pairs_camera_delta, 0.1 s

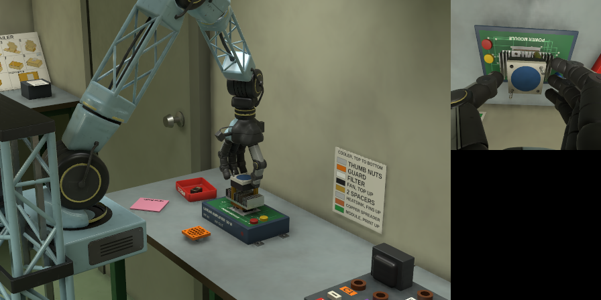R 58 73 2115, 1 95 32, -57 -26 78, 75, tips 0 -50 176, 30 48 178, 0 48 178, -30 48 178. Camera 896, 0 -95 -32

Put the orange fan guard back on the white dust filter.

position x=+0 y=-3 z=-1 grip=+1 thumb thumb_x=+0 thumb_y=-1 thumb_z=+0 index index_x=+0 index_y=+0 index_z=+0 middle middle_x=+0 middle_y=+0 middle_z=+0 ring ring_x=+0 ring_y=+0 ring_z=+0
